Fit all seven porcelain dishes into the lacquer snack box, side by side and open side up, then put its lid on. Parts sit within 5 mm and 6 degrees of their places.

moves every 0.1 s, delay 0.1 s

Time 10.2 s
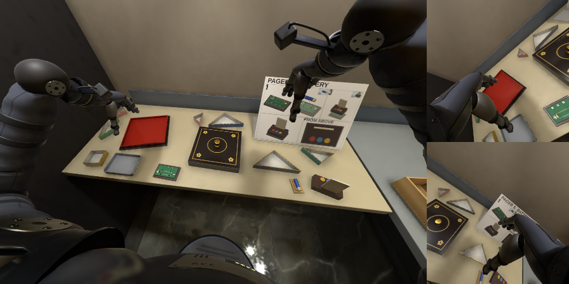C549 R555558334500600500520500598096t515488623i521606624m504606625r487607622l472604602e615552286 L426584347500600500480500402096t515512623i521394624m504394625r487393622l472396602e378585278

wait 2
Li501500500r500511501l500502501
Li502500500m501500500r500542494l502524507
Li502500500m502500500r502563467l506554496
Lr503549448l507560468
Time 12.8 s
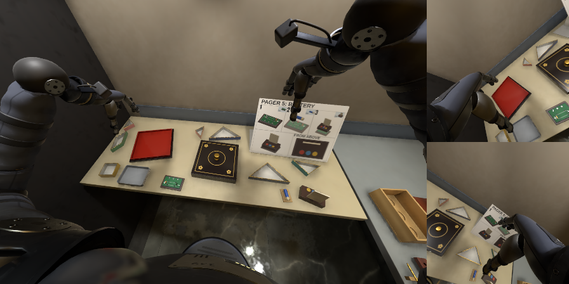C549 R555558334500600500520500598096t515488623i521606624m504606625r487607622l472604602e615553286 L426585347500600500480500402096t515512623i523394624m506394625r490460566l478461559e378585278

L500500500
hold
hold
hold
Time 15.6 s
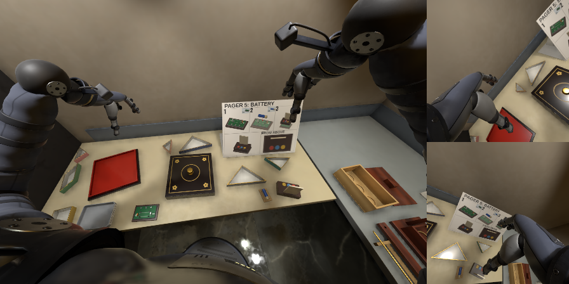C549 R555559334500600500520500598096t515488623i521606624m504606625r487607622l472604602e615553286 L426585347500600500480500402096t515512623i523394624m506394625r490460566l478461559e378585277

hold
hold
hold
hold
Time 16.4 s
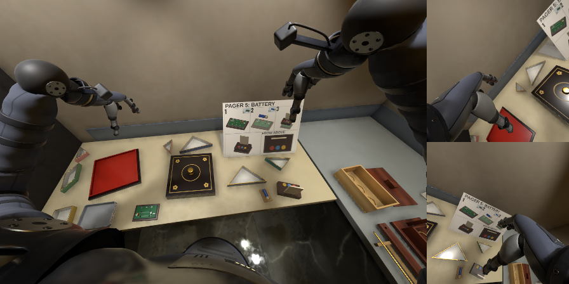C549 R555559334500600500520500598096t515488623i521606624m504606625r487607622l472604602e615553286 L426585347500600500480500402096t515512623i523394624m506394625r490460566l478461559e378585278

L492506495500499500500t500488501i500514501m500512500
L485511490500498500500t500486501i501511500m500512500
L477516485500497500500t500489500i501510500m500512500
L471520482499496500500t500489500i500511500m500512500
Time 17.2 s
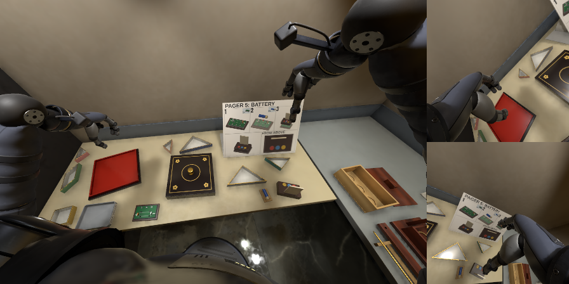C549 R555559334500600500520500598096t515488623i521606624m504606625r487607622l472604602e615553286 L408598336500600499490499401044t515483624i524425626m506423625r490460566l478461559e383602260

L469522481499495500500t500491500i500512500m501512500
L469522481499495500500t500490500i500507500m501505500
L470522481499495501500t500496500m500505500
L470522481499495501500t500496500
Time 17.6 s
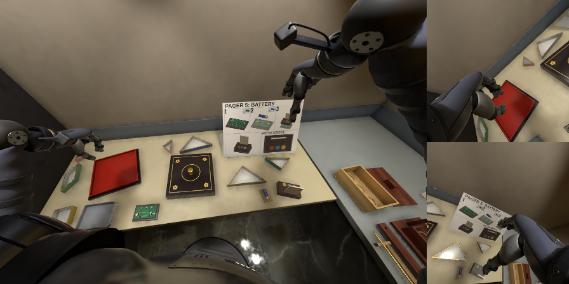C549 R555559334500600500520500598096t515488623i521606624m504606625r487607622l472604602e615553286 L392609326500600498498498400020t515472625i524438626m507436626r490460566l478461559e390612244

L469523481499495501500t500498499i500502499m500502499
L469523481499495500500t500492498i499504499m500504499r500500498l501499499
L470523481499495500500t500498500i500499500m500501500r499500500l501500500
L470523481500496501500i500498500r500500501
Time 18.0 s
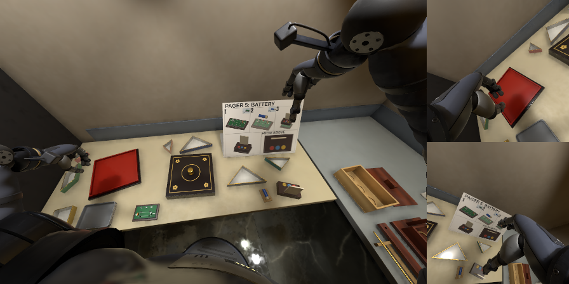C549 R555559334500600500520500598096t515488623i521606624m504606625r487607622l472604602e615553286 L380618319501600497505497400012t515467623i523440625m506439625r490460565l479461559e395614236

L470523481500496501500r500500501l500500501
L470523481499495500500m500499500
L470524482499495500500
L471525482499495501500
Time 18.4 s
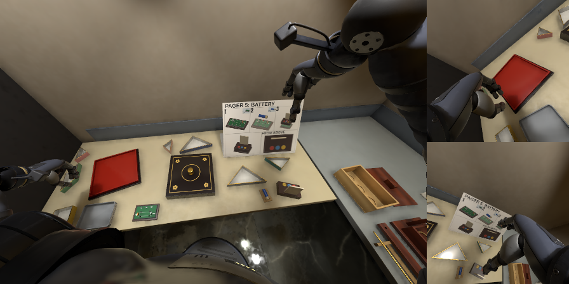C549 R555559334500600500520500598096t515488623i521606624m504606625r487607622l472604602e615553286 L365630309501600496513496401015t515468624i524438625m506438625r490460566l479461560e400617227

L471526482500495501500
L472527483500496500500
L474528484499496500500
L477530485499496501500
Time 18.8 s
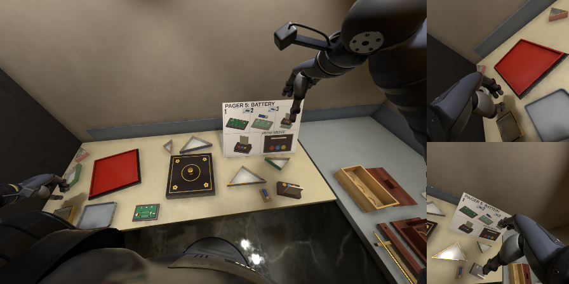C549 R555559334500600500520500598096t515488623i521606624m504606625r487607622l472604602e615553286 L352642302501600495520495402015t515468624i524438625m506438625r490460566l479461560e402617224

L480532487500496501500
L486528491500497500500
L493520496500498500500
L498512499
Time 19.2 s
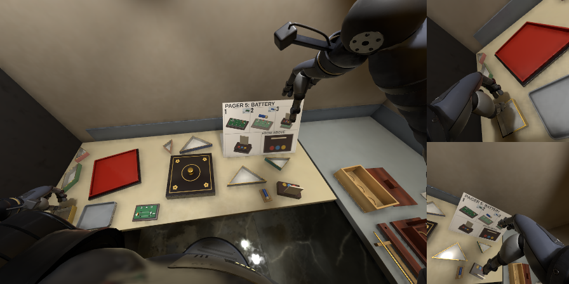C549 R555559334500600500520500598096t515488623i521606624m504606625r487607622l472604602e615553286 L346653298502600495524495403015t515468624i524438625m506438625r490460566l479461560e404618223

hold
hold
hold
hold
L496502499500499500500
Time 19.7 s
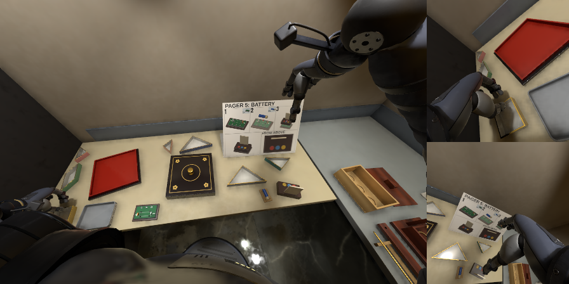C549 R555559334500600500520500598096t515488623i521606624m504606625r487607622l472604602e615553286 L346655298501600495524495403015t515468624i524438625m506438625r490460566l479461560e405619223

L491504497499498500500
L491506498499497500500
L494509499
L497512499
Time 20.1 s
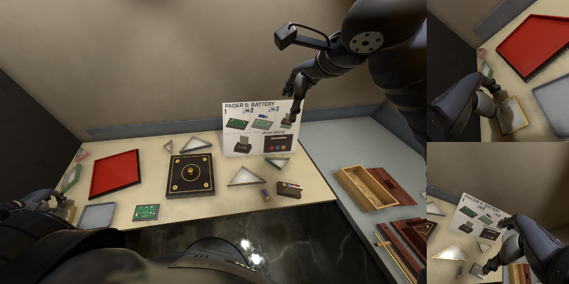C549 R555559334500600500520500598096t515488623i521606624m504606625r487607622l472604602e615553286 L343657297502600494527494404015t515468624i524438625m506438625r490460566l479461560e404619224

L499513499t500496500i500503500m500504500
L500511500t500495500i500504500m500505500
L500508500t500495500i500504500m500505500
L500505500t500495500i500504500m500505500
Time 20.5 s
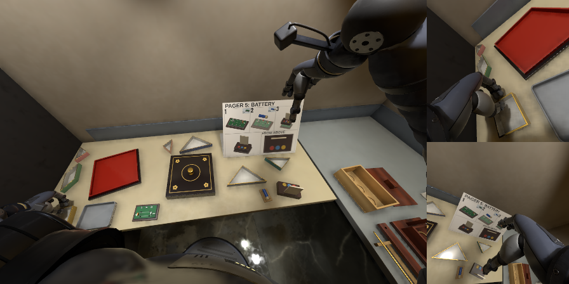C549 R555559334500600500520500598096t515488623i521606624m504606625r487607622l472604602e615553286 L342662297502600494527494404009t515465624i524440625m506441625r490460566l479461560e405619225

L501503500t500495500i500504500m500505500
Lt500495500i500505500m500505500
Lt500501500i500505500m500500499
Lt500496499i500501500m500502499
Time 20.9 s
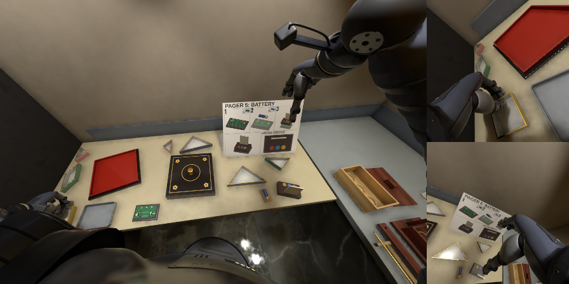C549 R555559334500600500520500598096t515488623i521606624m504606625r487607622l472604602e615553286 L342663297501600494527494404001t515461625i524445625m506446626r490460566l479461560e405620225

Lt501488496i499502498m499505497r500500499l500500499
L500499499t502481493i498505497m499508496r500500497l500500497
L500493499t502478491i498508496m499510495l501500497e501501501
L500484501501499501500i498509496r500500497
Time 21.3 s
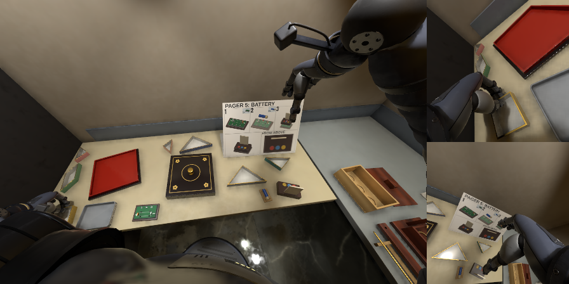C549 R555559334500600500520500598096t515488623i521606624m504606625r487607622l472604602e615553286 L342663297502600494527494404000t515460624i524446625m506446625r490460565l478461558e405620225

L503473505501497501500r500500497l501499498
L507465509500494500500i498509497l501500498
L514465520499489499500r500500497l500500498
L521471532499485499500l500500498
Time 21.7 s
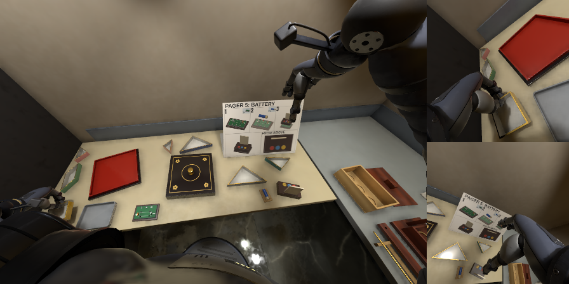C549 R555558334500600500520500598096t515488623i521606624m504606625r487607622l472604602e615553286 L344651300501600495534495406000t515459624i523446625m506447625r490460561l479460555e405620226

L526480539500483500500r500499497l500500498
L528487542500482500500
L529492542500482500500r500499498l500499498
L529495542500482500500e512512538
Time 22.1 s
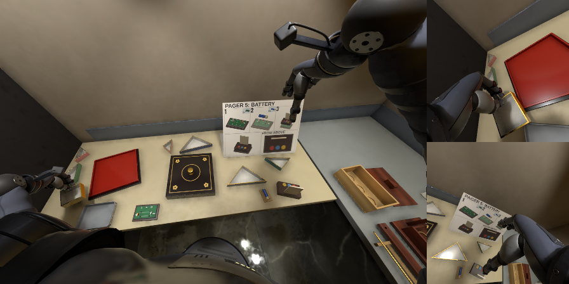C549 R555559334500600500520500598096t515488623i521606624m504606625r487607622l472604602e615552286 L355643315503600495555494417000t515459624i523446625m506447625r490459558l479460553e406623235

L530498542500482500500e515510541
L530500543500483500500i498509496r499499499l500499499
L529503543500483500500
L528506541500482500500
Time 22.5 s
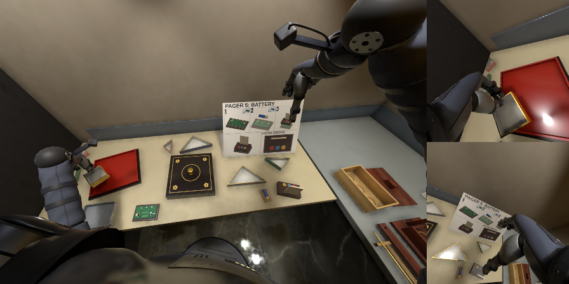C549 R555559334500600500520500598096t515488623i521606624m504606625r487607622l472604602e615553286 L369643336504600496578495437000t515459624i523446625m506447625r490458557l478459551e414628257

L525510536500483500500r500498499
L522514530500485500500
L514515519500490500500
L506514509500494500500
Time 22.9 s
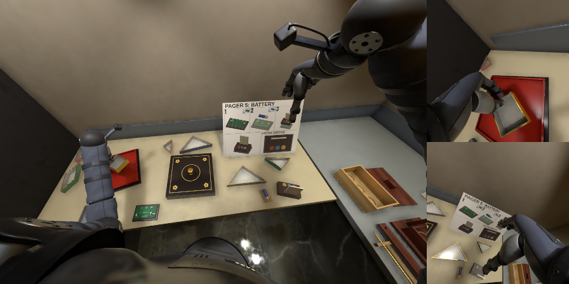C549 R555559334500600500520500598096t515488623i521606624m504606625r487607622l472604602e615553286 L380648351505600497590494458000t515459624i523446625m506447625r490457556l478459551e423628270

L502509503
hold
hold
L500499499
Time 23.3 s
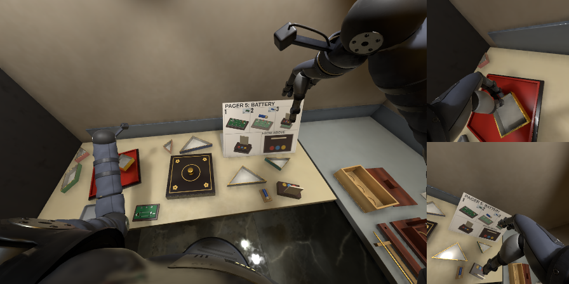C549 R555559334500600500520500598096t515488623i521606624m504606625r487607622l472604602e615553286 L381651352505600497592494461000t515459624i523446625m506447625r490457556l478459551e424628271

hold
L501500499499501498500
L501499499498502495500
L501499499498503494500
L501500499498503495500
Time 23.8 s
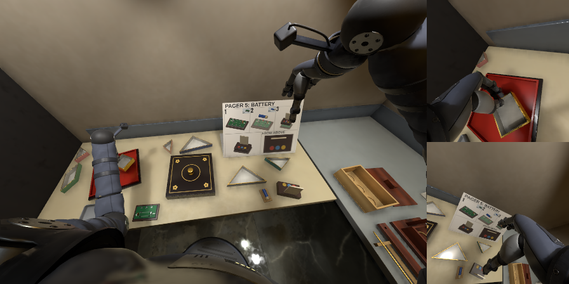C549 R555559334500600500520500598096t515488623i521606624m504606625r487607622l472604602e615553286 L381651352508600496591491460000t515459624i523446625m506447625r490457556l478459551e423628272

L501504499498502497500
L500508499
L500510499
L500510500
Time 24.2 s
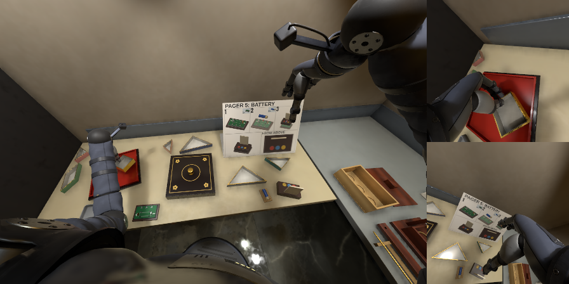C549 R555559334500600500520500598096t515488623i521606624m504606625r487607622l472604602e615553286 L382654351513599493589485457000t515459624i523446625m506447625r490457556l478459551e423628272

L500509500
L501508500
L502506501
L502505501t501480492m500509496
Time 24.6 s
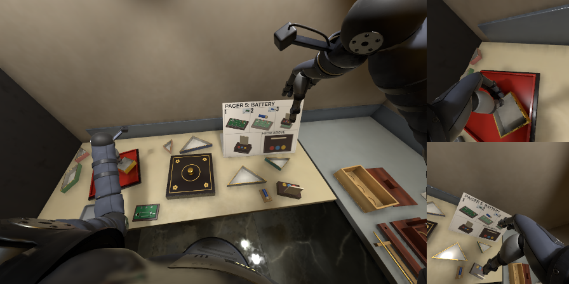C549 R555559334500600500520500598096t515488623i521606624m504606625r487607622l472604602e615553286 L382657351513599493589485457000t515459624i523446625m506447625r490457556l478459551e424628271

L502504500
L501505500t500485494i499507497m499507496
Lt500495498i500502499m499503498
L500500500t500501500i500499500m499500500
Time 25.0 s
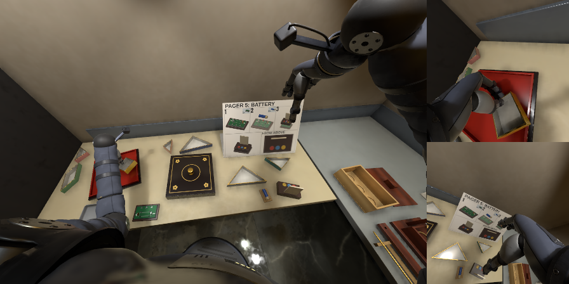C549 R555559334500600500520500598096t515488623i521606624m504606625r487607622l472604602e615553286 L382659352513599493589485457000t515459624i524446625m507446625r490457556l478459551e424629271

Lt500502500i499498500m500498500
Lt500503500i500497500m500497500
Lt500504500i500496500m500496500
Lt500507500i500495500m500494500r500502504l500501504
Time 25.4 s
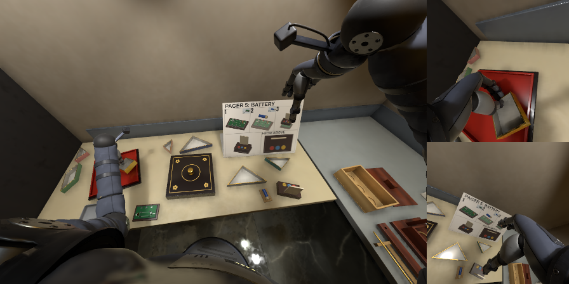C549 R555559334500600500520500598096t515488623i521606624m504606625r487607622l472604602e615553286 L382659352513599493589485457006t515463624i524442625m506443626r490457556l478459551e424629271

Lr500501503l500501503
Lt500503500r500502506l501502506
Lr500501504l500500503
Lt500497500m500502500r500501506l501501505
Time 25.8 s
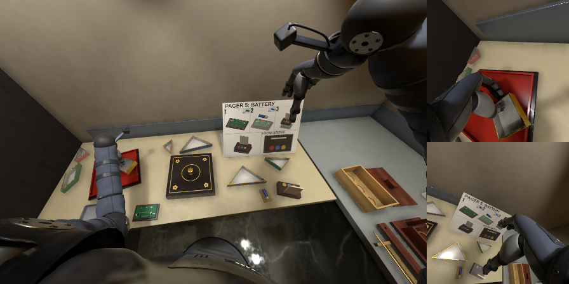C549 R555559334500600500520500598096t515488623i521606624m504606625r487607622l472604602e615553286 L382659352513599493589485457015t515468624i523439625m506438625r490459562l478460556e424629271

L501500498504499499500t500494500i500504500m500505500r500501504
L501499496509497496500m500505500
L500500496508497496500t500495500i500504500m500506500
Lt500495500i500504500m500506500
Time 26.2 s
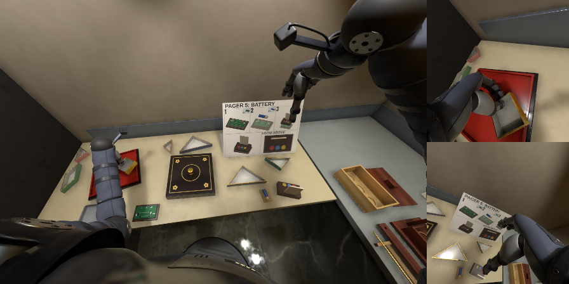C549 R555559334500600500520500598096t515488623i521606624m504606625r487607622l472604602e615553286 L383659351517599502590485459004t515462624i523442625m506444626r490460566l479461560e426630268

L500501499t500495500i500504500m500506500
Lt500500499i500504500m500501499
Lt500501499i500505500
Lt501491497i499502499m499505497
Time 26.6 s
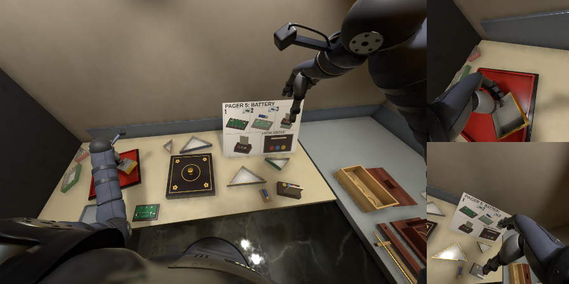C549 R555559334500600500520500598096t515488623i521606624m504606625r487607622l472604602e615553286 L383659351517598503590485459001t515462625i524446626m507446626r490460566l479461560e426630267

Lt501482495i499504498m499509497r500500498l500500498
L500499500t502476491i498507496m499511495r500500497l501500497
L500497500i498509496r500500497
L500494500t502479492m499512494r500500497l501499497
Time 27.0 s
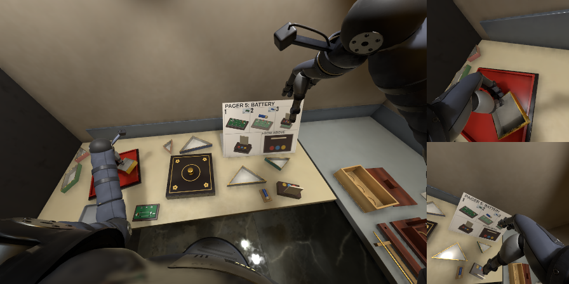C549 R555559334500600500520500598096t515488623i521606624m504606625r487607622l472604602e615553286 L383659351517598503590485459000t515459624i524446625m506447626r490460563l479461557e426630267

L500491500t502480492r500500497
L500488500r500500497l500500498
L500486500r500500497l500500498
L499488500499499502500
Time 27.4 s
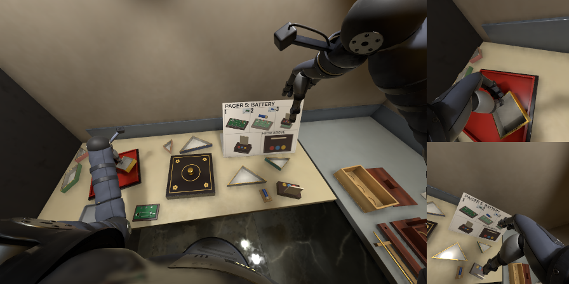C549 R555559334500600500520500598096t515488623i521606624m504606625r487607622l472604602e615553286 L383654351517599503590486459000t515459625i523446625m507447626r490460560l479461554e426630269

L496491501498499506500r500499498l500499498
L495493501497499508500
L495493500497499508500
L497495500498499505500r500499499l500499499
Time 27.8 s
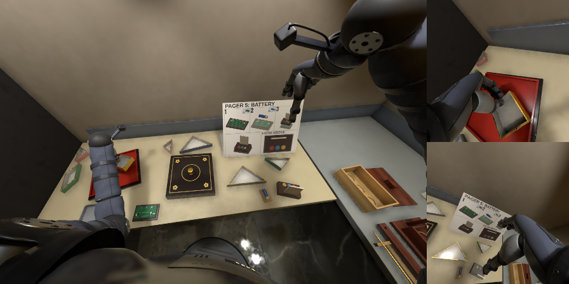C549 R555559334500600500520500598096t515488623i521606624m504606625r487607622l472604602e615553286 L380651351506600499592494461000t515459625i523446625m507447626r490459558l479460552e424629270

L499498500499500502500
hold
Lr499499499l500499499
hold
L500500500499502500500
